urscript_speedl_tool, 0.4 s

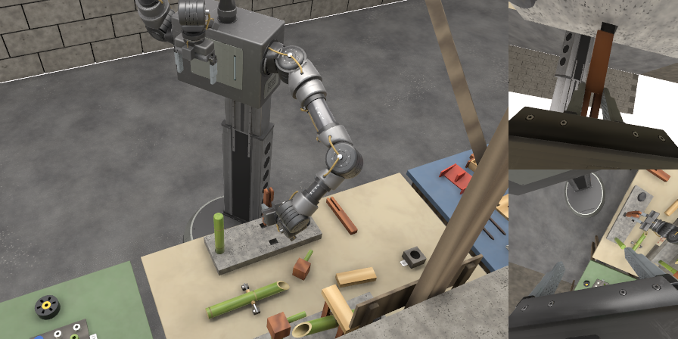R -156 897 1258, 0 100 0, 88 0 -47, 110. L 90 1383 1132, -33 51 79, -92 0 -38, 29. Base. Camera 1551, 2 72 69, 100 -3 0

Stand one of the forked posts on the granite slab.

speedl(in_tool([0.000, 0.000, 0.000, 0.00, 0.00, 0.00]), a=5) # right
rq_move(0) # right
speedl(in_tool([0.014, 0.008, 0.015, 0.00, -0.02, -0.02]), a=5) # left
rq_move(219) # left
set_base([0.000, 0.000, 0.000])
